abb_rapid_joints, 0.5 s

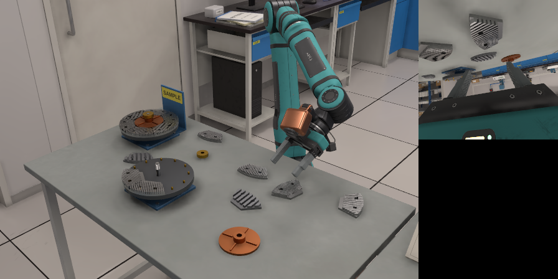R joints -44 -26 135 -57 60 92, 452 152 84, 74 -30 -61, 38 93 -1, 78. Camera 1467 632 753, -72 -52 -46, -57 82 -4
MoveAbsJ [-44.0,-25.8,134.8,-57.3,60.1,91.5], vmax, fine, tool0;
g_MoveTo 78.2;

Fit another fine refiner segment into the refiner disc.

MoveAbsJ [-48.9,-25.6,135.9,-57.1,62.0,94.9], vmax, fine, tool0;
